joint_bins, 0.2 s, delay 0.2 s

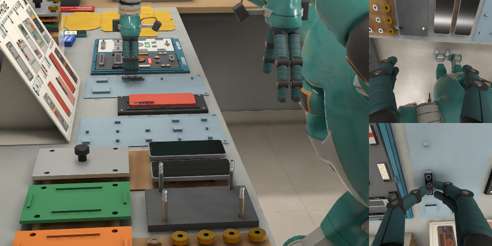R joints 112 93 -78 94 102 -88 -62, 530 -404 30, 0 0 -100, 2 100 0, 12, tips 0 -15 145, 12 14 146, -12 14 146. L joints 134 93 -52 134 -43 107 -8, 293 228 200, 0 0 -100, 0 -100 0, 126, tips 0 75 145, 12 -74 147, -12 -74 147. Torso joints 335. Base. Camera 561 1205 526, -10 -92 -38, -99 11 1

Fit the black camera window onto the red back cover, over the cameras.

127 128 128 129 128 130 128 25 128 128 128 128 128 128 128 128 128 128 128 128 128 128 128 128 255 128 128 128 128 128 128 128 128 128 128 128 128 128
